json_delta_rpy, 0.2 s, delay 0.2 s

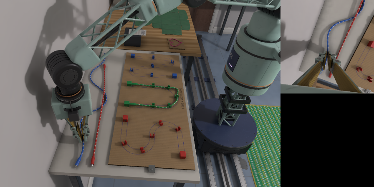R 901 615 29, -1 -1 -100, -96 -26 1, 6. Camera 677 1101 757, 0 -72 -70, -100 -4 4

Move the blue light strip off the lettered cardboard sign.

{"arm": {"position": {"x": 0.1, "y": -0.7, "z": -1.3}, "grip": 0.00}}
